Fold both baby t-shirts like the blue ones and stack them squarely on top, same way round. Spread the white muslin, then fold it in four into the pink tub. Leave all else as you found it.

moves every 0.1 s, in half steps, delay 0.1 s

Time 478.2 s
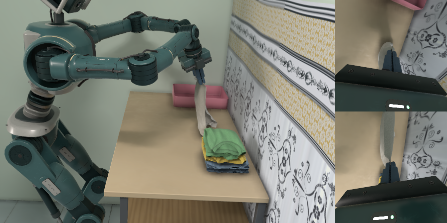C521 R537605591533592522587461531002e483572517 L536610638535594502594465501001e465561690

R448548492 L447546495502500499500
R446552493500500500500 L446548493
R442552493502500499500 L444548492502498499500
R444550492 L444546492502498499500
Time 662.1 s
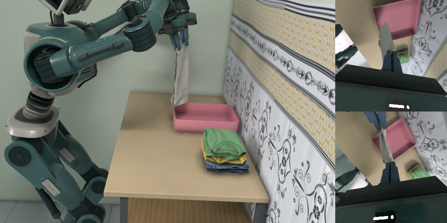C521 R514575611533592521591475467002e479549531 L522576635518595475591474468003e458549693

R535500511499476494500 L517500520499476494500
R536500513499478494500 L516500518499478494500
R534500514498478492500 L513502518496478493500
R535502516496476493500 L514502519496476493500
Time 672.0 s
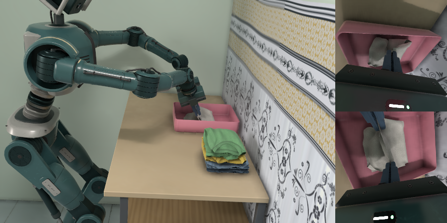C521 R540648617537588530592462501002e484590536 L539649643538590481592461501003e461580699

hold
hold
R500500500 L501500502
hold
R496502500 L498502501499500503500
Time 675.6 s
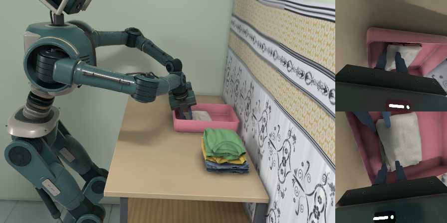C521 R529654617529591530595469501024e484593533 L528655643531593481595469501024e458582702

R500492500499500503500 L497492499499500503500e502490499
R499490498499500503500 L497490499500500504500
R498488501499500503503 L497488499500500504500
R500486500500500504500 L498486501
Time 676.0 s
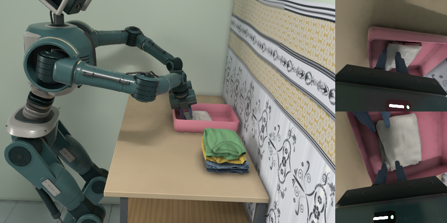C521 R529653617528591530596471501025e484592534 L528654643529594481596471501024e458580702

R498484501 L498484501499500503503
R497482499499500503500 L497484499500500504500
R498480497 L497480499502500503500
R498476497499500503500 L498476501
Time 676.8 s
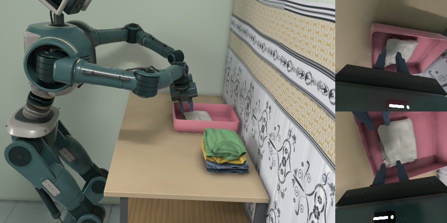C521 R528644616524593529597474501030e485588532 L527645643525595483597474501027e458577702

R495472491 L498472501
R494474487498502501500 L498474501502500503500
R495476484 L497476502
R493478481499500503500 L497476502503498501500
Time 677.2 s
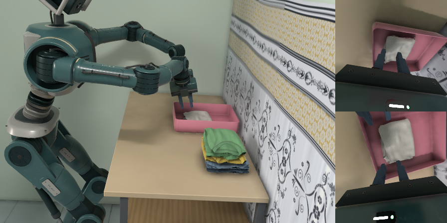C521 R527638614523593527597476500030e485585531 L526639644523596484597476501030e458574702

R490478476499500503500 L494476501503498501500e499480498
R488478472497500502500 L496476500
R488480472 L494478501501500502500
R492488484498500501500 L497486502
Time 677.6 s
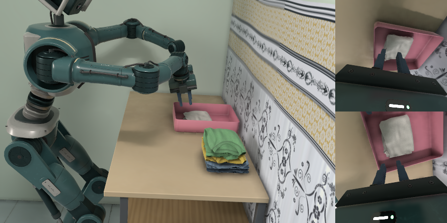C521 R525633609522594526597477501030e485582526 L526634644523596486597477501030e458571702

hold
hold
hold
hold
hold
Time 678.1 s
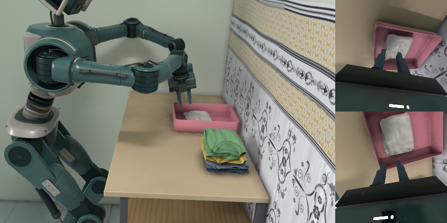C521 R524632607522594526597478500030e484581524 L525633644523596486597477501030e457570702

R490494480499500503503 L502500499501504502500
R481486462499500503505 L502498496501508502500
R478482453499500503500 L505496492501510502500
R476482454498500504503 L505496492503510501500
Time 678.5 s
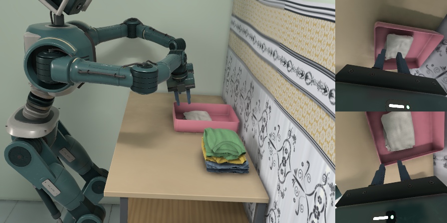C521 R522631602520594526598479500035e484581520 L526632643521597486598478498030e458570701

R477484455 L506498494503510501500
R476484454497502502500 L505500492503510501500
R474486453496502505500 L506500491503514501500
R475488455496500505505 L507500489506520499500
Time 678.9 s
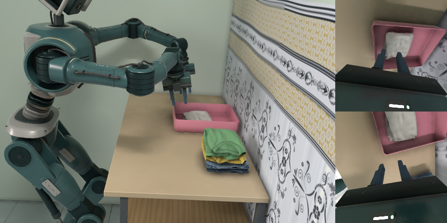C521 R517627593519595524598480500038e481579511 L527632642520597486597479490030e460570699

R475492455498500504500e483490457 L509500488508522498500
R474492453498500504500e481490458 L509500485509522499500
R474494453498500504500e480490460 L510500482509522499500
R472498451498500504505 L511502479508524498500
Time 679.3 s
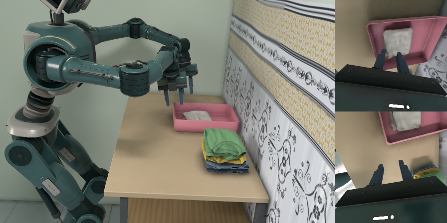C521 R511625583516596522599483500043e478577502 L528632639518598488594479473030e462569696

R470498451497498502500 L513498478510524496500
R469500449497496502500 L513498478510522496500
R467500445495494503500 L513502476508522498500
R462500441496494505505 L515502474508524498500
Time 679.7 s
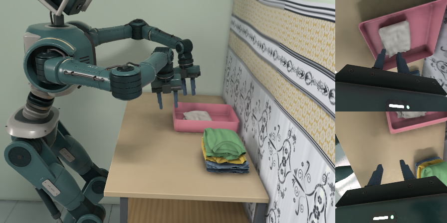C521 R504625571514597520599485503048e471577490 L531632634518598492587480455030e467570689

R460500438497494502500 L514500473508524498500e516494472
R458502435497494502500 L514500473508524498500e516492469
R456502436497494502500 L516500472508522498500
R457502437498494504505 L516502472508522498500
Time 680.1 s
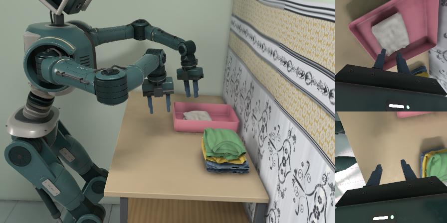C521 R496625560512597519599486507053e464576481 L534632629519598494579481441030e469569685

R461500440497496502500 L516500472508524498500
R463500443497496502500 L516500472508524498500
R463500447497494502500 L516502472508522498500
R465500451495494503505 L517502471510522496500
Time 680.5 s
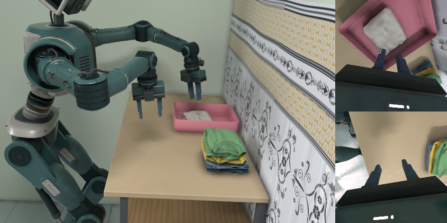C521 R488625547510598517599488511058e452577472 L537632623519598496567484428030e473569678

R470500459495494503500 L517502471510522496500
R478500469498494504500 L516502472508522498500
R485500476498494504500 L514502473508524498500
R491500485497496502500 L514502473508524498500
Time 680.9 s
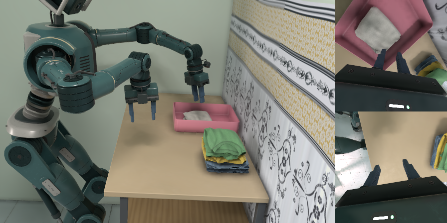C521 R482625539508599515598490515063e443578466 L541633617521598499554488417030e475570670

L515502474508524498500
R499500498500498500503 L513502476508522498500
L513500476508522498500
L513502478508524498500
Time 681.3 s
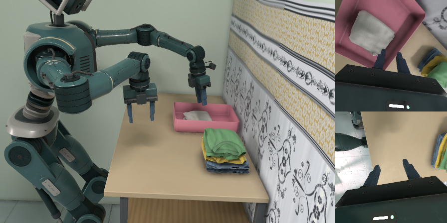C521 R481625538507599514598491518066e442578465 L544633612522598501539492408030e477571663

L512502481508524498500
L512502481508524498500e502496473
L510502482508522498500
L509502485508522498500
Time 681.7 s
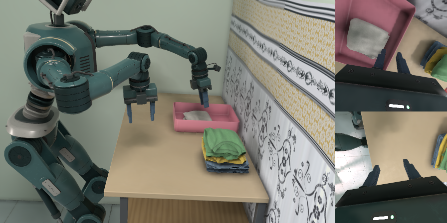C521 R481625538507599515598491518066e442578465 L546634607524597503521498402030e478571656

L509506488505516497500
L508508490502510496500
L506512491501508497500
L505516490500508500500
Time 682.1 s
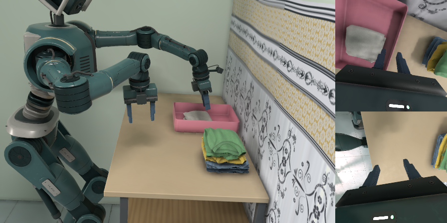C521 R481625538507599514598491518066e442578465 L548635605526596503512500401030e478572653

L506520491500508500500
L506522491499508498500
L506522494499510498500
L505522492499508498500
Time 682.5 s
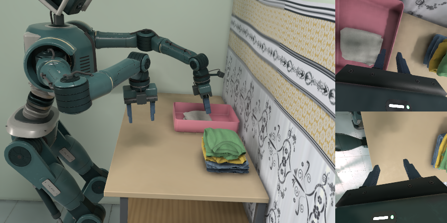C521 R481625538507599515598491518066e442578465 L549639603527596502506500400030e478575652

L502514496
L502504499500502500500
hold
hold
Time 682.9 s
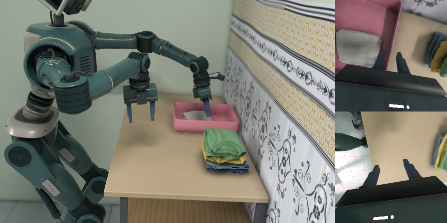C521 R481625538507599515598491518066e442578465 L550641603527596501503500400030e479577651

L499508498
L500514500
L500520500
L500522500500500500497
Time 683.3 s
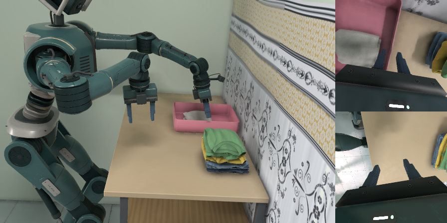C521 R481625538507599515598491518066e442578465 L550643603527596501503500400030e479578651

L500526500
L501526502
L501528502
L501528502
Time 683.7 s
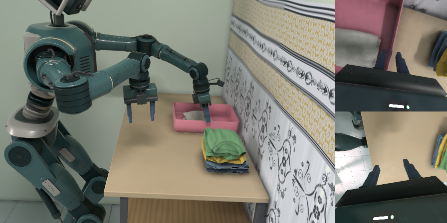C521 R481625538507599515598491518066e442578465 L550649603527596501503500400027e479581650

L501526502
L500524500
L500522500
L502518499
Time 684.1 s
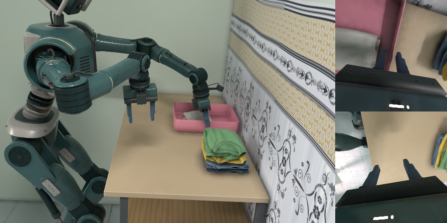C521 R481625538507599514598491518066e442578465 L550654603527596501503500400027e478584650

hold
hold
hold
L500500500500500500496
hold
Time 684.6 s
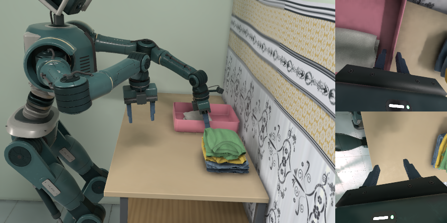C521 R481625538507599515598491518066e442578465 L550656603527596501503500400027e478585649

L500500500500500500496
hold
L500500500500500500496
hold
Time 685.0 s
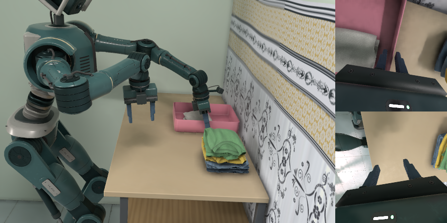C521 R481625538507599515598491518066e442578465 L550656603527596501503500400019e478585649

L500500500500500500496
hold
L500500500500500500496
hold
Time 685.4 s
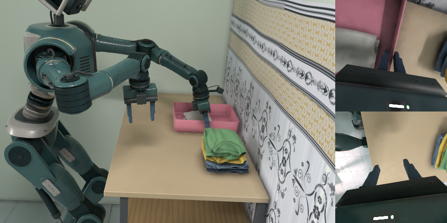C521 R481625538507599515598491518066e442578465 L550656603527596501503500400011e478585649

L500500500500500500497
hold
L498500501500500500497
Le502492499
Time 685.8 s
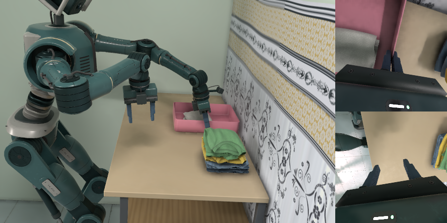C521 R481625538507599515598491518066e442578465 L550656603527596501503500400003e478585649

hold
hold
hold
L500500500500500500506
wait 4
L500500504
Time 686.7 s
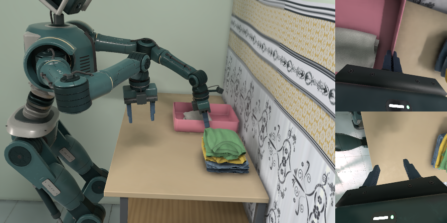C521 R481625538507599515598491518066e442578465 L550656603527596501503500400002e478584649

L502500511
L500500516
L500500516
L500500516
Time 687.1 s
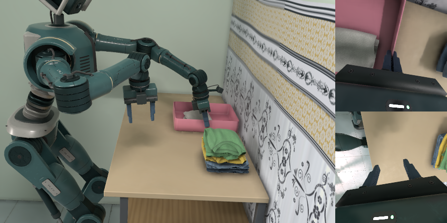C521 R481625538507599515598491518066e442578465 L550656605527596501503500400002e478584650

L500500516
L500500519
L501500521
L500500519
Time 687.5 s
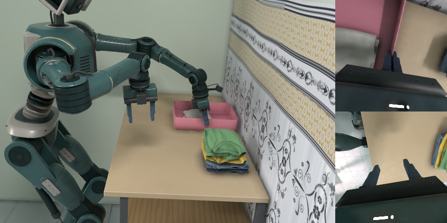C521 R481625538507599515598491518066e442578465 L550656609527596501503500400002e478584654

L499500522
L500500523
L499500522
L500500523
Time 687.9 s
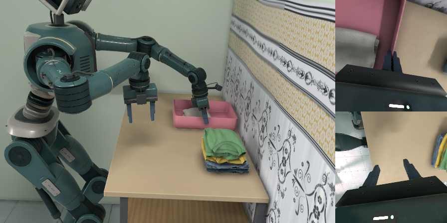C521 R481625538507599515598491518066e442578465 L550656613527596501502500400002e478584658

L500500523
L500500523
L500500526
L500500526
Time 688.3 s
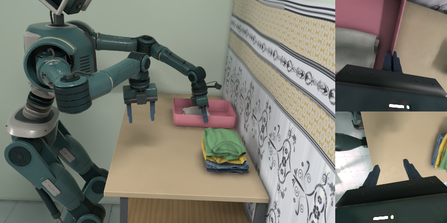C521 R481625538507599515598491518066e442578465 L550656619527596501503500400002e477583663

L500500526
L500500526
L501500528e495490519
L501498528
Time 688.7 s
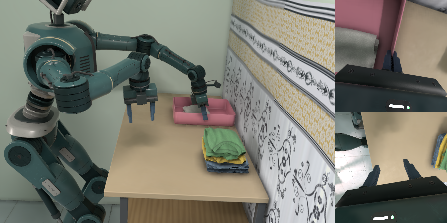C521 R481625538507599515598491518066e442578465 L550656624527596501503500400002e477583666

L499498529
L499500529
L501500528
L501500528
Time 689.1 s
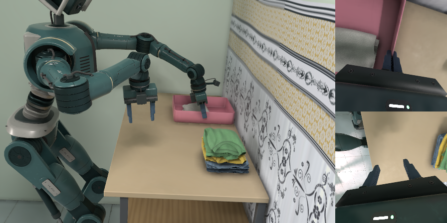C521 R481625538507599515598491518066e442578465 L549656630527596501503500400002e476582670

L499498529
L499498529
L499498529
L499500529
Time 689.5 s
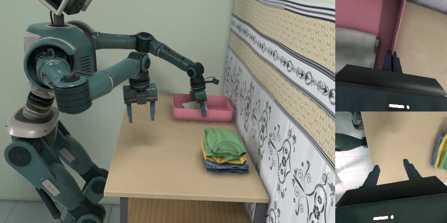C521 R481625538507599515598491518066e442578465 L549656636527596500503500400002e474582675

L500500531
L500500531
L499500529
L499500529
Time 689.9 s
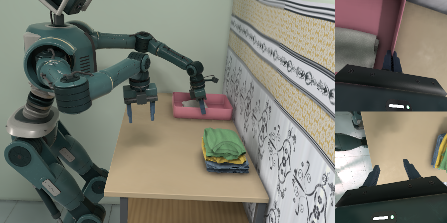C521 R481625538507599515598491518066e442578465 L549656642527596500502500400002e473582679

L500498531
L499498529
L500500531e494492513
L501500528
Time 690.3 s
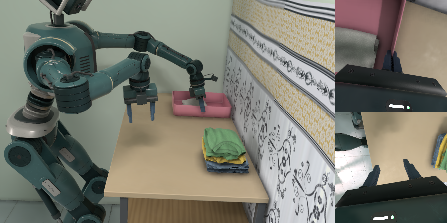C521 R481625538507599515598491518066e442578465 L549656648527596500503500400002e471582682

L499498529
L499500529
L501498528
L501498528
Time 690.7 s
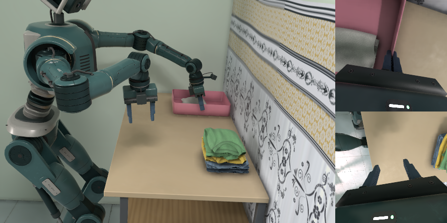C521 R481625538507599514598491518066e442577465 L549656654527596500502500400002e470581685

L501498528
L500500526
L498500527
L500498526
